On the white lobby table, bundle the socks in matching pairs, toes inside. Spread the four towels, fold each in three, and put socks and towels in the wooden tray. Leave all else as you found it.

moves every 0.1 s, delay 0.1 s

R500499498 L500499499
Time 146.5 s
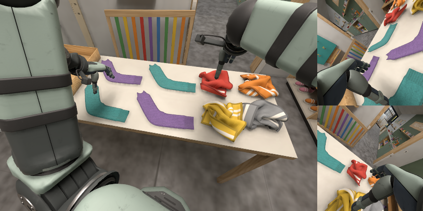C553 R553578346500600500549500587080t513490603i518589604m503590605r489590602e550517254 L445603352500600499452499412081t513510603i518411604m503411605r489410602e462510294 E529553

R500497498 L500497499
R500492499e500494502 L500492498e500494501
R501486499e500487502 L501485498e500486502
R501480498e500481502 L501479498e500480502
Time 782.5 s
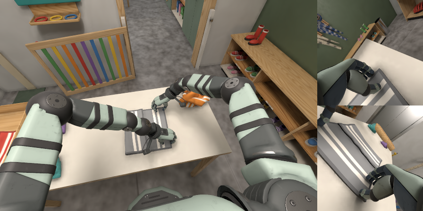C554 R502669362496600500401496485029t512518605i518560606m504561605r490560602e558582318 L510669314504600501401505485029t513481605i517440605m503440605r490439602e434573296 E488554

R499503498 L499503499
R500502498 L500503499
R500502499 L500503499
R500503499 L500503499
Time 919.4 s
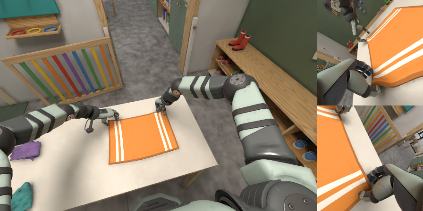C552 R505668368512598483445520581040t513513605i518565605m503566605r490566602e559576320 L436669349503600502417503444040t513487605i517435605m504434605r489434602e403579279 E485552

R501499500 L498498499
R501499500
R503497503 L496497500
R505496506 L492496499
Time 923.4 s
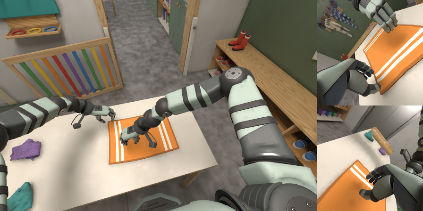C552 R467657315496600499400496491029t512519604i518560605m503560605r490561602e552571321 L434660347505600502406505468029t513481604i518440605m504439605r489439602e403574280 E485552

R478510484500495500500e475513500 L504506501500503500500
R477510484500495501500e475514498 L504506501500504501500
R477510485500495501500e475514497 L504507501500504501500
R478510485500495500500 L504507502500503500500
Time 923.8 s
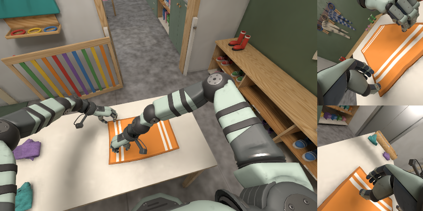C552 R457662309496600499401496484029t512519604i518560605m503560605r490561602e542576321 L435663347505600501404505472029t513481604i518440605m504439605r489439602e407577282 E485552

R478510484500495500500 L504507502500503500500
R484506488500496500500 L503504501
L502501499
hold
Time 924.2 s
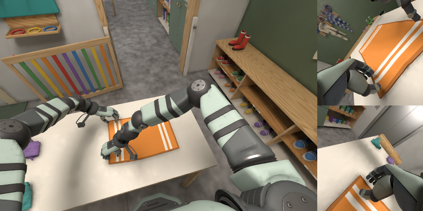C552 R448665303496600499403496477029t512519604i518560605m503560605r490561602e532579319 L437666349505600501403505477029t513481604i518440605m504439605r489439602e410580284 E485552

hold
hold
hold
hold
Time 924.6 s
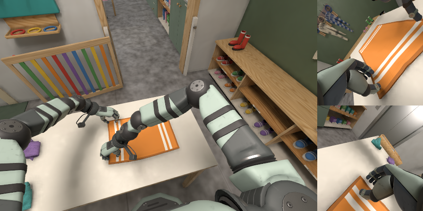C552 R448665303496600499403496477029t512519604i518560605m503560605r490561602e532579319 L437666349505600501403505477029t513481604i518440605m504439605r489439602e410580284 E485552

R501500500
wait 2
R501506499 L501506499
R501511499 L501511499
R501509499 L501509499
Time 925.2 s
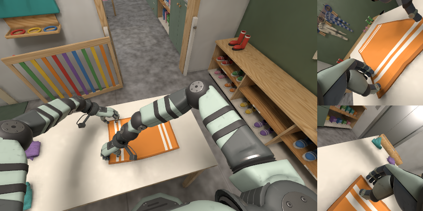C552 R448667303496600498403496477029t512519604i518560605m503560605r490561602e531580319 L437668349505600501403505476029t513481604i518440605m504439605r489439602e410581284 E485552

L501502499
hold
hold
hold
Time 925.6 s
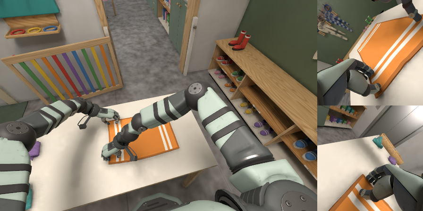C552 R448669303496600499403496477029t512519604i518560605m503560605r490561602e531581318 L437669348505600501403505477029t513481604i518440605m504439605r489439602e411583284 E485552

hold
L502499499
hold
hold
hold
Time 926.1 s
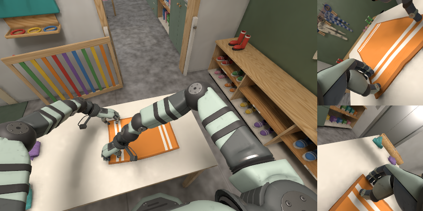C552 R448669303496600499403496477029t512519604i518560605m503560605r490561602e531581318 L437669349505600501403505477029t513481604i518440605m504439605r489439602e411583284 E485552

R501501499 L501500499
R501502499 L501502499
R501503499 L501503498
R501503500 L501502498
R501503499 L501502499
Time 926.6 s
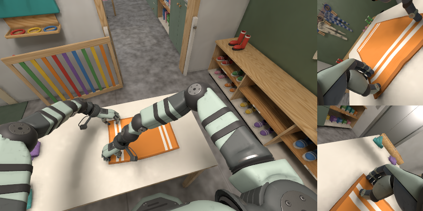C552 R448670303496600499403496477029t512519604i518560605m503560605r490561602e531582318 L437670348505600501403505477029t513481604i518440605m504439605r489439602e411584284 E485552

R501503499 L501502499
R501503499 L501503499
R501503500 L501503499
hold
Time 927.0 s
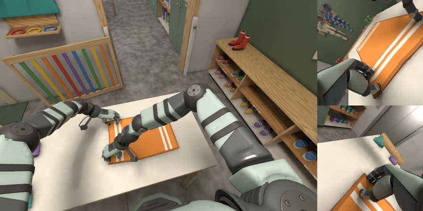C552 R448671303496600499403496477029t512519604i518560605m503560605r490561602e531583318 L437671349505600501403505477029t513481604i518440605m504439605r489439602e412585285 E485552

Lt499500500
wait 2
Rt500502500i500497500m500497500r500496500 Lt500497500i500503500m500504500r500504500
Rt500504500i500496500m500495500r500495500 Lt500496500i500505500m500505500r500506500
Ri500496500m500495500r500495500 Lm500505500
